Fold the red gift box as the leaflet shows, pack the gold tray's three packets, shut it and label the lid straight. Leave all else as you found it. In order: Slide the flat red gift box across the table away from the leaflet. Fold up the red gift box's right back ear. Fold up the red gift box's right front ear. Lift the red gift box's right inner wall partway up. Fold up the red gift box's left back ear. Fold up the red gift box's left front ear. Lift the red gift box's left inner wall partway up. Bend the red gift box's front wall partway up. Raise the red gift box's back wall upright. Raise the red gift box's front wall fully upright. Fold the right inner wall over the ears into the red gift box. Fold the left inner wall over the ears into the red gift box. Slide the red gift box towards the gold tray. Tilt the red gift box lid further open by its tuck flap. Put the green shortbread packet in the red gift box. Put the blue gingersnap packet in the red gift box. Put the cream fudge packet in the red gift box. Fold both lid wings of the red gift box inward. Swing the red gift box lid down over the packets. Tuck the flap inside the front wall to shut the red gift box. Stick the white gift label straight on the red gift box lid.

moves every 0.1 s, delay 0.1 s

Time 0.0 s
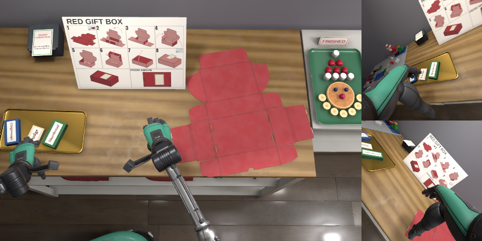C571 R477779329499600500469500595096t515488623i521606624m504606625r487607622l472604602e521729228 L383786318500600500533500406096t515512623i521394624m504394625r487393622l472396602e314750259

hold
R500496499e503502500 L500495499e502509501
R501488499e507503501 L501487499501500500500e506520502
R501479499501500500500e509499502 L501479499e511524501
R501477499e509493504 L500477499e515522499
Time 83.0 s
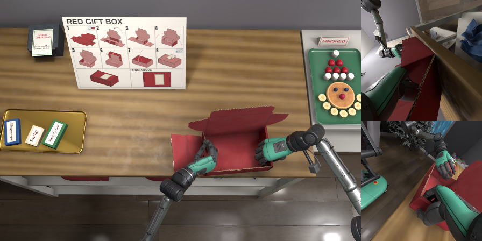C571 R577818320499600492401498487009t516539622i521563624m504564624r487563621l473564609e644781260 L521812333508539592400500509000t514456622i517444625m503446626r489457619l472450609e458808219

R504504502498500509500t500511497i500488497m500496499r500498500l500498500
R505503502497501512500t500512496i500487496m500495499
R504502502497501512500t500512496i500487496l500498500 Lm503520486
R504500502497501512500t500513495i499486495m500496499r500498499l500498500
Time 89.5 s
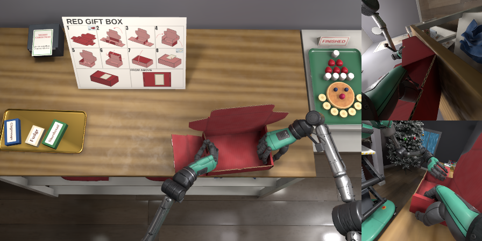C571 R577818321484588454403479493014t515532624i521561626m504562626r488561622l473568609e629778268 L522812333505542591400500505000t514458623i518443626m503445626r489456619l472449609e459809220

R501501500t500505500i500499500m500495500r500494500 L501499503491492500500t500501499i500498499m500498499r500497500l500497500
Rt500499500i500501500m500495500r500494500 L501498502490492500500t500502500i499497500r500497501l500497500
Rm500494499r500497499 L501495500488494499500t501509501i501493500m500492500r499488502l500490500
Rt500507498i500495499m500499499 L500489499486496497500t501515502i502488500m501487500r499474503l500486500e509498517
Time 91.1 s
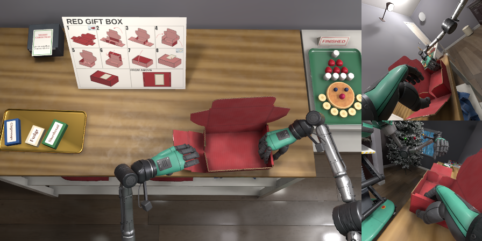C571 R578818321484588455403479493005t516536624i520557626m504555625r487554622l472567609e629778268 L503787312549584522420554475050t515486624i521421625m504420625r488420622l473418609e461805229

hold
hold
hold
Rt500514495i500490496l500499500 L500500500
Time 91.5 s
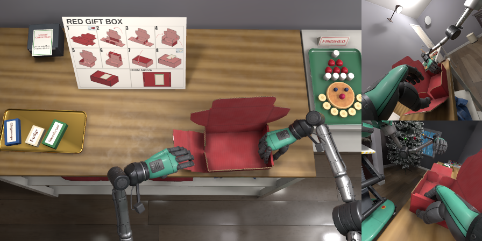C571 R578818321484588455403479493004t516536624i520557626m504555625r487554622l472567609e629778268 L500786310554582519423557473050t515486624i521421625m504420625r488420622l473418609e461806228

L501499499
L501499498
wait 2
Rt499514495m500497499l501499500
hold
L487506503501503497500
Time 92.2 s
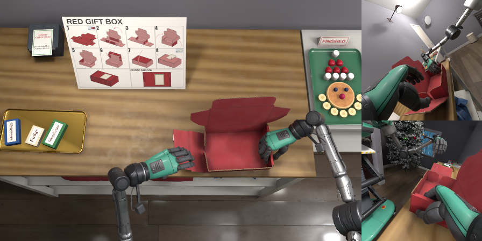C571 R578818321484588455403479493004t516536624i521557626m504555625r487554622l472566609e629778268 L501786310554582519423557473050t515486624i521421625m504420625r488420622l473418609e461806228

L464516510502509491500
L448527513503512487500
L446534511503511489500
L461539506502507493500
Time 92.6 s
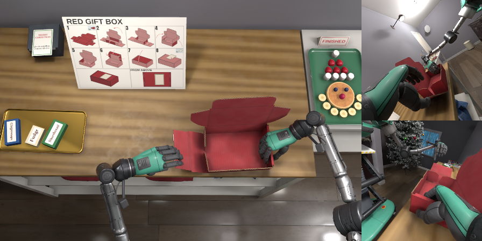C571 R578818321484588455403479493004t515536624i521556626m503555625r487554622l473565609e629778267 L489791313564576515427566482050t515486624i521421625m504420625r488420622l473418609e460804231

L484543503
L508537502
L526521503
L534502503500501501500
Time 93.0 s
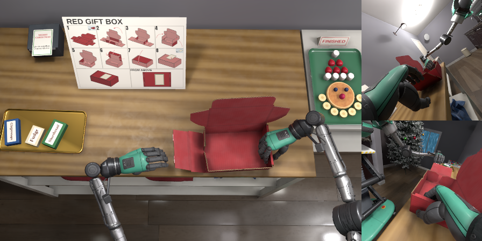C571 R578818321484588455403479493004t515536624i521556625m503555625r487554622l473565609e629778268 L481807315570571512431571487050t515486624i521421625m504420625r488420622l473418609e461803234

L533488503500503500500
L529480503500504500500
L528477503500504500500
L529480503500504500500
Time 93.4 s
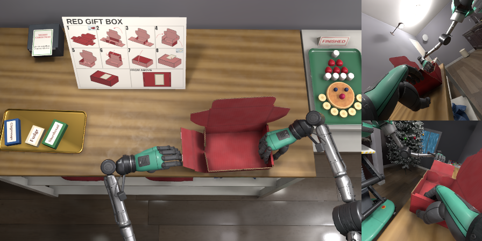C571 R578818321484588455403479493004t515536624i521556625m503555625r487554622l473565609e629778268 L494805316570571510430570490050t515486624i521421625m504420625r488420622l473418609e465805235

L532486503500504500500
L534491503500504500500
L535493503500504499500
L534498503500504500500
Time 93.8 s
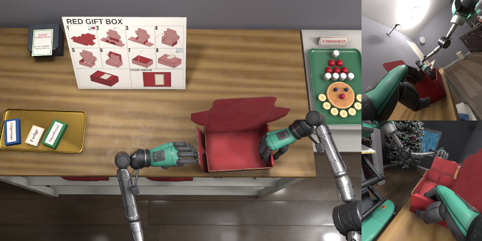C571 R578818321484588455403479493004t515536624i521556625m503555625r487554622l473565609e629778268 L507799317570571506429570494050t515486624i521421625m504421625r488420622l473418609e470805238

L533504503500503501500
L530511502500502502500
L526517502500501504500
L521517501500500511500
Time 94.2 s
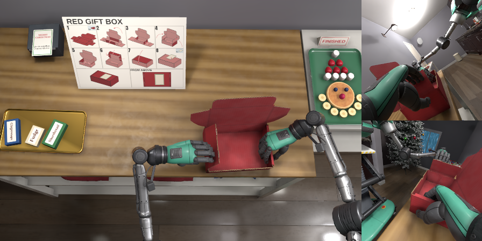C571 R578818321484588455403479493005t515536624i521556625m504555625r487554622l473565609e629778268 L520800318569572502428569497049t515486624i521423625m504421625r488420622l473418609e475806240

L514511500499500521500
L508504500499500528500t500497500i500501500m500500501r500503500l500502500
L506503500499500530500t501490499i500505500m500502500
L505504500499500527500t501483497i500509499m500504499
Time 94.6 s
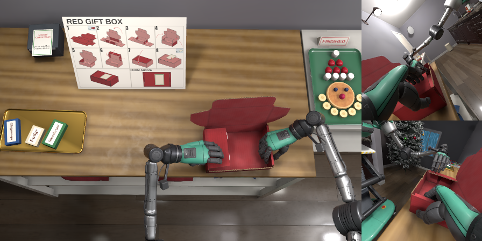C571 R578818321484588455403479493005t515536624i521556625m504555625r487554622l473565609e629778268 L526805318549587501413549497049t515485624i521421625m504422625r488421622l473419609e474804243

L504506500499500522500t501481497i500510499m500506499
L502507500499500519500t502476493i500515497m500508498r500506500l500507500
L502508500499500516500t503471490i500517496m500509498
L503509501498500513500t502480494i500512497m500505499
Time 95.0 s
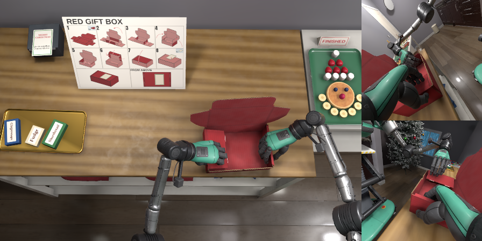C571 R578818321484588455403479493005t515536624i521556625m504555625r487554621l473565609e629778268 L526807318517599501402517496030t516473623i521428625m504427624r488424622l473422609e472799248

R499501500 L503509501497500508500t501486496m500504500r500506500l500505500
L502510501496501505500t500495500i499505500m500501501
Rm501499500r500500501l500499500 L501512500495501504500t500500501i499502500m500499501
R498501500500500501500 L501514501495500503500t500499501i500502500m500500501
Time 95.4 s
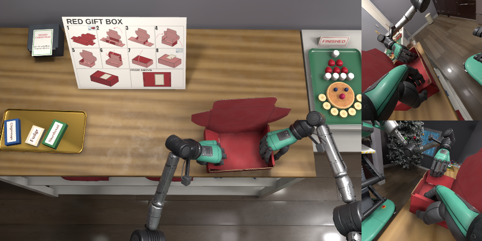C571 R578818321484588455402479493005t515535624i521555625m504554625r487553621l473565609e629778267 L525809318503600498400503496019t516467621i521433624m504432623r488432622l473430609e473796251

L500513501496500502500t500497500i500502500m500502500l500502500
Rt499515495m500499499r500497499l500499500 L498512500t500498500i500499501m500501500r500502500l500503500
L497511500498500499500t499500501i500497502m500500501
L497511500t500490498i500502500m500502500
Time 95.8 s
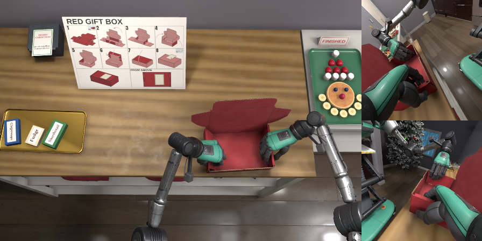C571 R578818321484588455403478493005t515535624i521555625m504555625r487553622l472564609e630778267 L525812318499600493400499496020t516469622i521436624m504432624r488434622l472432609e474795252

L497509500499500498500t502476491i500512497m500506498r500503499
L498508500499501498500t504469485i499517494m501509497r500504499
L498508500499502498500i499517494r500505499
L499508500499502499500t504470486i499518494m500509498l500503500
